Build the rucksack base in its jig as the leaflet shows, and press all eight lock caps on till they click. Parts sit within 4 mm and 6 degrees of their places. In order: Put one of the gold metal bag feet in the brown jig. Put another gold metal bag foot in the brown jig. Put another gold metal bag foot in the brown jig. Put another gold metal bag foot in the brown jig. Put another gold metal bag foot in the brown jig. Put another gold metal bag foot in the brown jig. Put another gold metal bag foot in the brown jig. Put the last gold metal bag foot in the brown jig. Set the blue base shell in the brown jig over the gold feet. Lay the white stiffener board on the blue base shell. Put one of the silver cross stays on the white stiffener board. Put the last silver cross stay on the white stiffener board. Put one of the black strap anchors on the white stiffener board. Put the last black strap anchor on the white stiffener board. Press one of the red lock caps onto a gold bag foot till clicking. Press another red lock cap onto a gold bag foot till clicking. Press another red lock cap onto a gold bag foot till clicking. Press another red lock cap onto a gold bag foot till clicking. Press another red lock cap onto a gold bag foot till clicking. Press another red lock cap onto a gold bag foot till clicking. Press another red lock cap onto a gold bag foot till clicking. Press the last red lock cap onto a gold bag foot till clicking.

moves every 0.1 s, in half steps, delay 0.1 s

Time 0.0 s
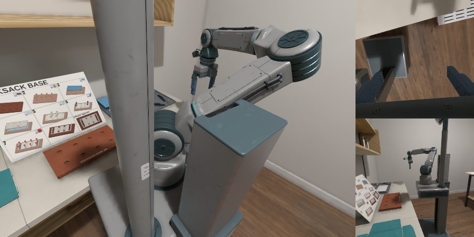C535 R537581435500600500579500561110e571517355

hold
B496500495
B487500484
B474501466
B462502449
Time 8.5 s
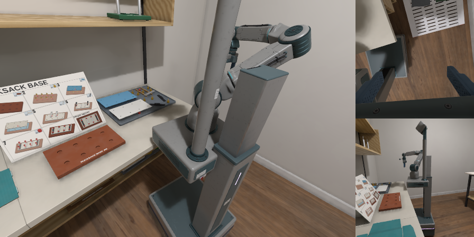C535 R582581505500600500581500559110e613517423

R498492502502502500500
R494480502506504498500
R488468501508506499500e479474482
R484458503510506497500e470462478
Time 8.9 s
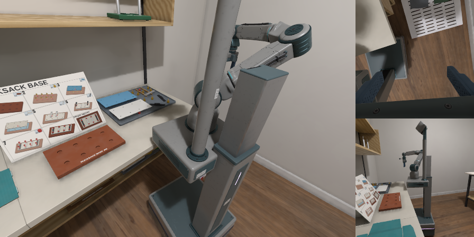C535 R581578505501600502582498557110e613516422

R478448504512508497500e462456473
R472440504516510497500e454454470
R461436505516512497500e444448468
R451434506518512495500e432444469
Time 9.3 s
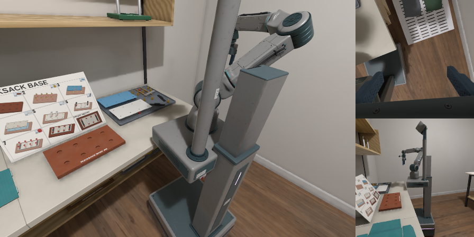C535 R576567506503599512585491551110e605507417

R441436510518512495500e422440470
R431442509518510495500e414442475
R421450512516510495500e403442483
R411464515514510495500e394446490
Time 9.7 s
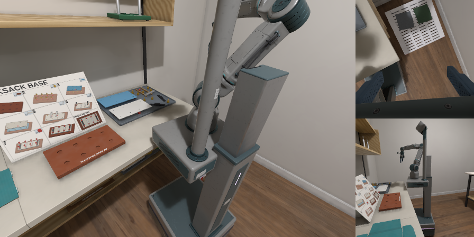C535 R563554508508597524589482542110e589495411

R402478521512510497500e388452501
R396496522508510497500e385458511
R394516526506510498500e384464525
R394538528502508500500e385472535
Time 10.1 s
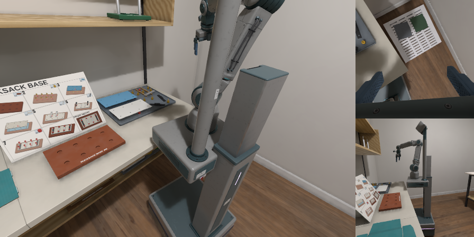C535 R543551512514594530591476534110e566485411

R395556530500508502500e388482548
R402574529496510504500e393492558
R408590525494510506500
R416602522489512507500
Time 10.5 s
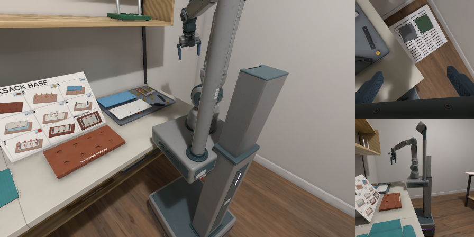C535 R522563518515595528593477528110e543481421

R425608516487512507500e422514578
R433612511487514509500e436520581
R443614506487516511500e448524580
R450610498487516511500e456528577
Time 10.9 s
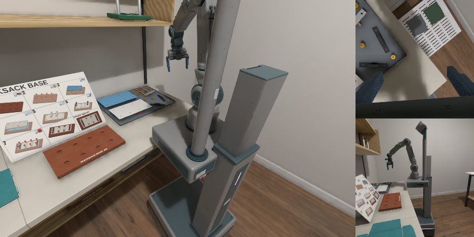C535 R507586522512598519597484520110e526484437

R456604495485514511500e466530574
R465594491485514511500e475530568
R471582490487514511500e481530561
R475570488489514511500e488526551
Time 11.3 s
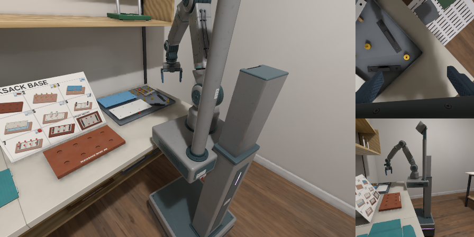C535 R498607521506600507599493511110e518490453

R479558488491512509500e493524542
R485544491494510506500e495520534
R489532491494506504500
R494518496496504504500
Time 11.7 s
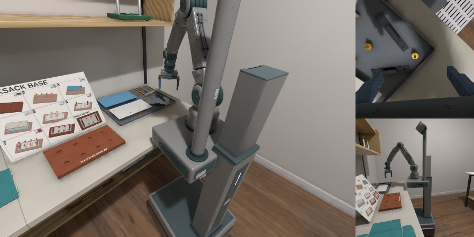C535 R494619519501600501600499502110e516495462

hold
R500500500
hold
hold
R477504508500500500487
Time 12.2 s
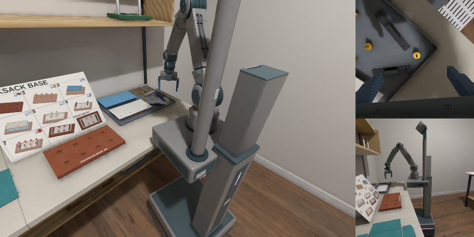C535 R493620518500600500600500502110e516496464

R448508520500500500460
R411514533500500500468
R388518544500500500471
R376520547
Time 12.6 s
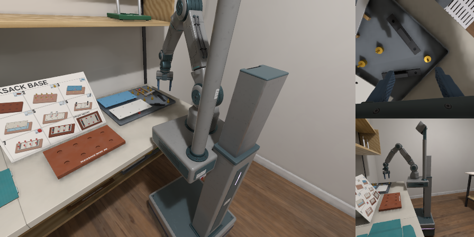C535 R484622522500600500600500501069e511500467

R374520549500500500480
R374520549
R376522549
R384522545
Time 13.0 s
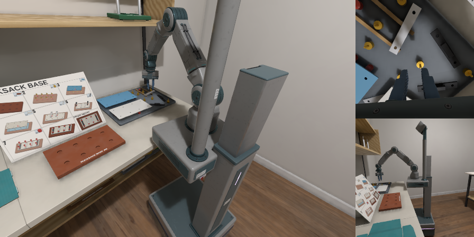C535 R458626532500600499600500501022e496513475

R397524540
R430530529
R461534515
R487522507
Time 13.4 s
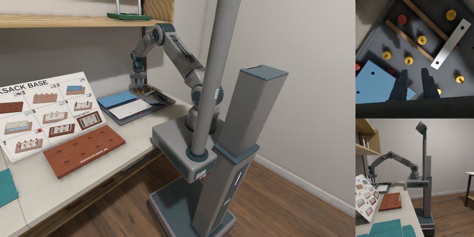C535 R437631540501600499600499502022e484529480

hold
hold
R500500500
R500502500
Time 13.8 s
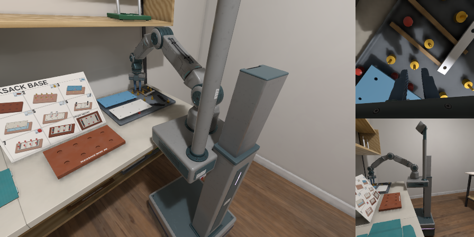C535 R436634541500600500600500502022e483532481

R500516502502498500500
R502528502
R502536502
R500530502
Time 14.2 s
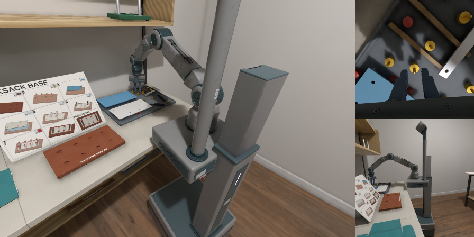C535 R436638542500600500600500502022e483534482

R500520500
hold
hold
R500498500500500500478
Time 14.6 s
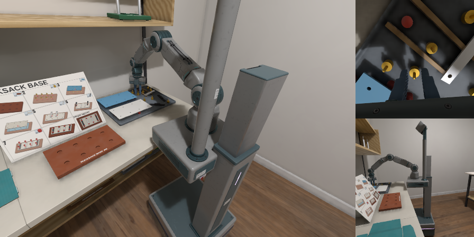C535 R436641542500600501600500502022e482536483

hold
hold
hold
hold
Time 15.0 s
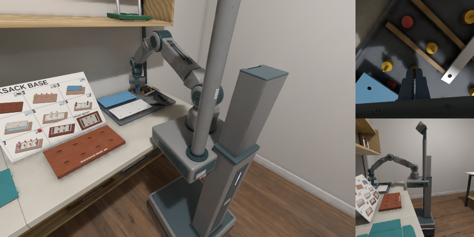C535 R436641542500600501600500502003e482536483

hold
R500472500
R498446494
R491432461
R482442422
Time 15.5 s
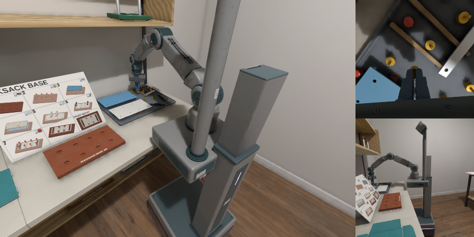C535 R435634541500600501600500502003e483533481

R472462390
R470484371
R468498365
R466500363
